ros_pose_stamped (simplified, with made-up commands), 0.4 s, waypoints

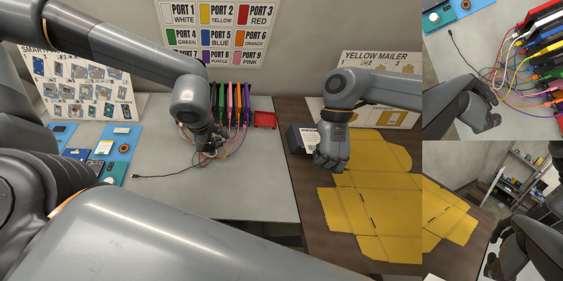R 415 -234 144, 3 -9 -100, -98 -19 -1, 8, tips 18 29 107, 25 63 109, 6 44 75, -13 40 66. L 385 74 159, 43 -64 -64, 28 -58 77, 15, tips 17 -31 124, 25 -62 124, 6 -63 125, -13 -40 67. Base. Head 18 58. Camera 116 20 577, 51 17 -84, 31 -95 0
right_pose: {position: {x: 0.4148, y: -0.2338, z: 0.1443}, orientation: {x: 0.772, y: -0.634, z: 0.038, w: 0.025}}
right_gripper: {position: 0.0085}
right_thumb: {thumb_x: 0.0178, thumb_y: 0.0287, thumb_z: 0.1073}
right_index: {index_x: 0.0254, index_y: 0.0633, index_z: 0.1086}
right_middle: {middle_x: 0.0056, middle_y: 0.0441, middle_z: 0.0745}
right_ring: {ring_x: -0.0131, ring_y: 0.0403, ring_z: 0.0663}
left_pose: {position: {x: 0.3845, y: 0.0739, z: 0.1595}, orientation: {x: 0.878, y: 0.223, z: 0.142, w: 0.400}}
left_gripper: {position: 0.0153}
left_thumb: {thumb_x: 0.0166, thumb_y: -0.0309, thumb_z: 0.1235}
left_index: {index_x: 0.0249, index_y: -0.0625, index_z: 0.1243}
left_middle: {middle_x: 0.0056, middle_y: -0.0628, middle_z: 0.1247}
left_ring: {ring_x: -0.0131, ring_y: -0.0403, ring_z: 0.0666}
base: {forward: 0.0000, left: 0.0000, turn_left: 0.000}
head: {pan: 0.318, tilt: 1.005}

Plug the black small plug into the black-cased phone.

right_pose: {position: {x: 0.4157, y: -0.2314, z: 0.1452}, orientation: {x: 0.772, y: -0.634, z: 0.038, w: 0.025}}
right_gripper: {position: 0.0084}
right_thumb: {thumb_x: 0.0177, thumb_y: 0.0286, thumb_z: 0.1072}
right_index: {index_x: 0.0253, index_y: 0.0627, index_z: 0.1088}
right_middle: {middle_x: 0.0056, middle_y: 0.0439, middle_z: 0.0742}
right_ring: {ring_x: -0.0133, ring_y: 0.0404, ring_z: 0.0658}
left_pose: {position: {x: 0.3843, y: 0.0753, z: 0.1592}, orientation: {x: 0.877, y: 0.223, z: 0.142, w: 0.400}}
left_gripper: {position: 0.0157}
left_thumb: {thumb_x: 0.0167, thumb_y: -0.0307, thumb_z: 0.1236}
left_index: {index_x: 0.0251, index_y: -0.0631, index_z: 0.1242}
left_ring: {ring_x: -0.0132, ring_y: -0.0406, ring_z: 0.0667}
base: {forward: -0.0029, left: -0.0002, turn_left: 0.147}
head: {pan: 0.319, tilt: 1.005}
